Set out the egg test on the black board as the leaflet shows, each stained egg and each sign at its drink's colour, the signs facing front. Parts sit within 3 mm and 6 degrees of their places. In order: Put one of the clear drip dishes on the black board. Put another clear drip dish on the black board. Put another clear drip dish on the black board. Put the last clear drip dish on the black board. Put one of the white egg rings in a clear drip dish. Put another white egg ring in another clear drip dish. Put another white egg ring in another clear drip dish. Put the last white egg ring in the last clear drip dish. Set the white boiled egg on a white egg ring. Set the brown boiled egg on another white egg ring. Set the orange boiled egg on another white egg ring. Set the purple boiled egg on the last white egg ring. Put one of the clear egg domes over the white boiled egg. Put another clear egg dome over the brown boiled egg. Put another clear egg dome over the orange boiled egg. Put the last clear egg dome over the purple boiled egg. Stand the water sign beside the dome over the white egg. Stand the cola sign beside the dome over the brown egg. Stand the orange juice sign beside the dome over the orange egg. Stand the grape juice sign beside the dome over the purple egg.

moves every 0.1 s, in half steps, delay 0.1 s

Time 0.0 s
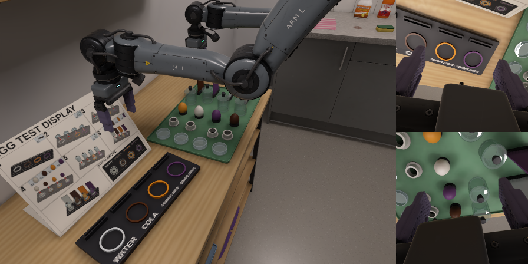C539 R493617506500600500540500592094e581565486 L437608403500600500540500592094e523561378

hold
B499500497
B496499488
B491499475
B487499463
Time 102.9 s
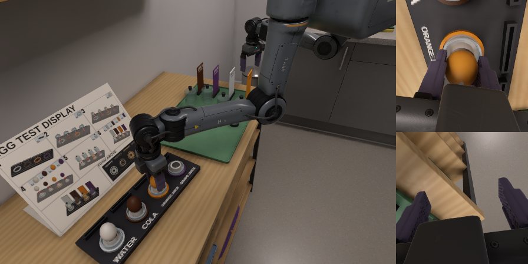C539 R560650572500600500581500559094e627599511 L459657383500600500433500574041e544605413

hold
hold
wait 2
L500488500
L500474500
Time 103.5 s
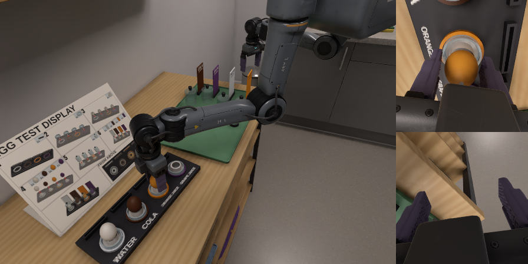C539 R560650572500600500581500559094e627599511 L459657383500600500433500574053e544605413

L500456500
L500444503500500500504
L501448514
L503460532
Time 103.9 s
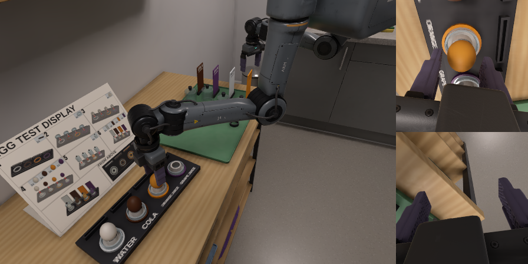C539 R560650572500600500581500559094e627599511 L459648383500600500433500574053e544605412

L508476559500502500500
L513488583500504500500
L518496598501506499500
L521500601501508499500
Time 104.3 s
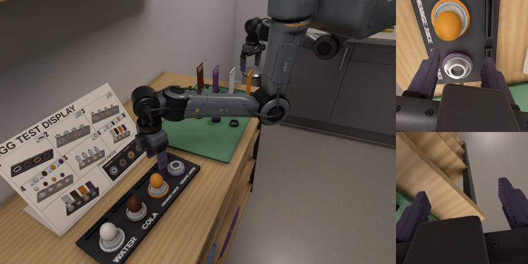C539 R560650572500600500581500559094e627599511 L461642395500600500434500575057e548605412

L527504601500508500500
L531508599500510500500
L537510596501510499500
L538508595503510500500
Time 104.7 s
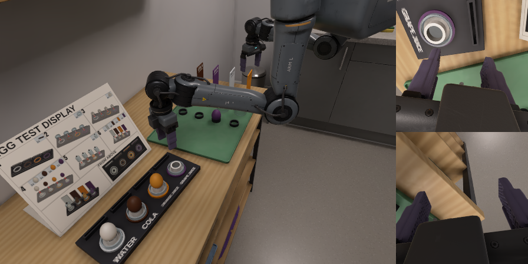C539 R560650572500600500581500559094e627599511 L467643418500600499439501579057e555605412

L542510593501512501500
L548510593500512500500
L550510590501510499500
L552510588501510499500
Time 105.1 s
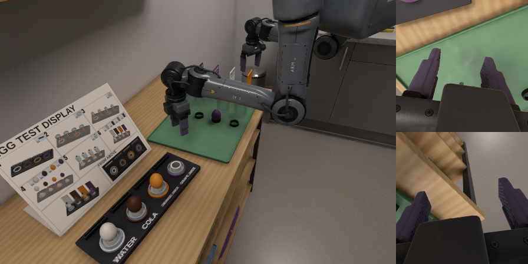C539 R560650572500600500581500559094e627599511 L475645436500600499445500584057e561605410

L557510585500510500500e512496490
L562510584501508501500e509498490
L563510582503508500500e501498487
L563510579501508499500e492500488
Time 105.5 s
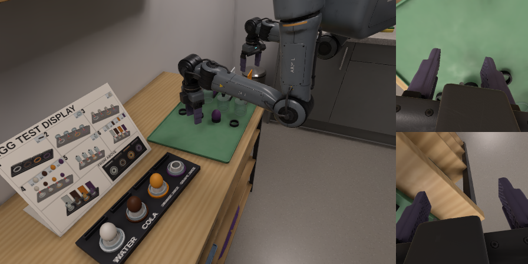C539 R560650572500600500581500559094e627599511 L489647457500600499452500588057e563604406

L564510575
L564510570500502500500
L556508557
L543506545
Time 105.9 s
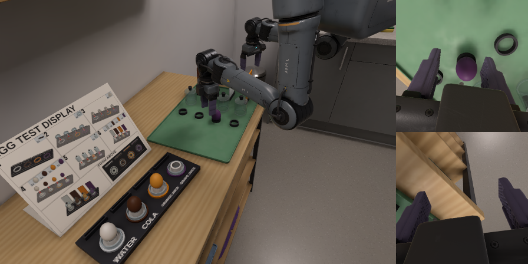C539 R560650572500600500581500559094e627599511 L502649472500600499455500589057e560604403

L527504530
L516502518
L509502508
hold
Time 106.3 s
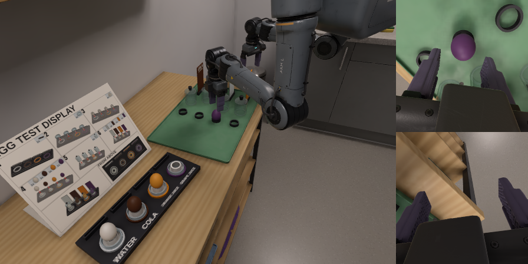C539 R560650572500600500581500559094e627599511 L511650481500600499455500589057e557604404

hold
hold
hold
L499508499
L496520499
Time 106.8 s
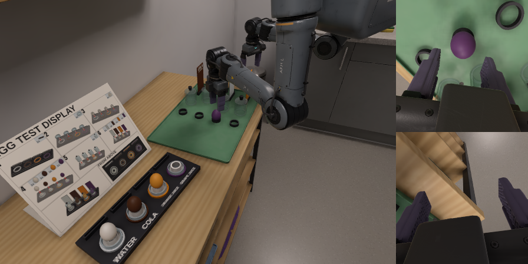C539 R560650572500600500581500559094e627599511 L511650481500600500455500589057e557604404

L496538499
L497550500
L500550500
L500540500
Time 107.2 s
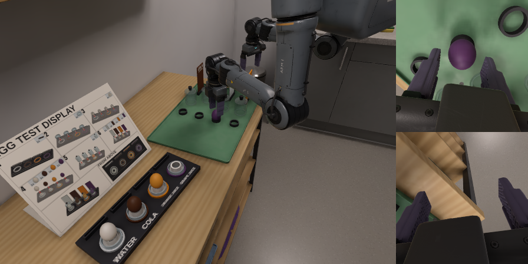C539 R560650572500600500581500559094e627599511 L511658481500600499455500590057e558604404

L500526500
L500514500501500499480
L500508500
hold
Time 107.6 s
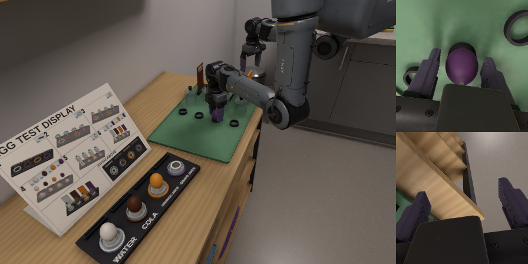C539 R560650572500600500581500559094e627599511 L511664481500600500455500589057e559604405

hold
hold
hold
hold
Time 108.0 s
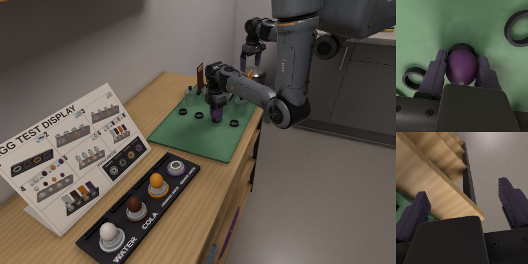C539 R560650572500600500581500559094e627599511 L511665481501600500455500590041e559604405

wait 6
L500488497
L500476497
L491462495
L480454487
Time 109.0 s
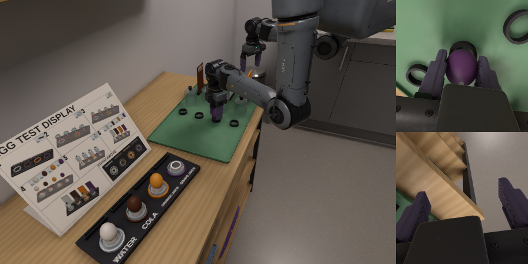C539 R560650572500600500581500559094e627599511 L511663481501600500455500589041e559604404

L459458468
L441466449
L431472434
L428478425499498501500
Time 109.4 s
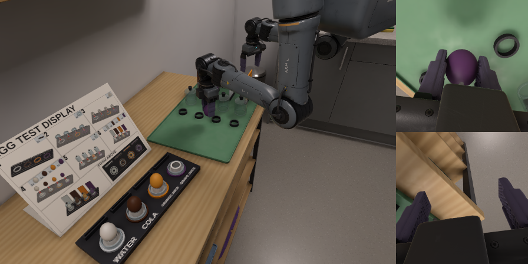C539 R560650572500600500581500559094e627599511 L500653472501600500455500589041e561604405

L432482421499496501500
L436486416499496501500
L441488410e508500521
L448488406499496501500
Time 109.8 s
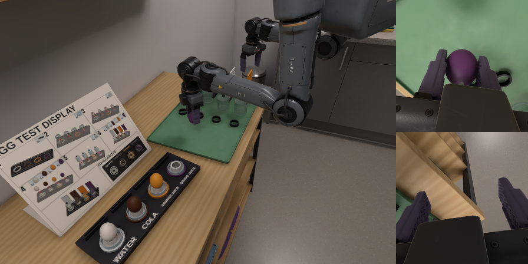C539 R560650572500600500581500559094e627599511 L485649454500600500453500588041e563604408

L455490404
L460492401499496501500
L467494397
L474496395500498500500
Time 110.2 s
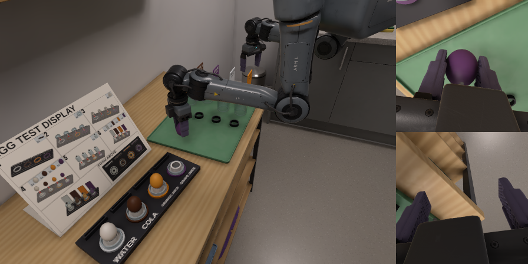C539 R560650572500600500581500559094e627599511 L477647436500600500451500587041e564604413

L483502397499498499500
L489508403497498500500
L494516418
L497522438
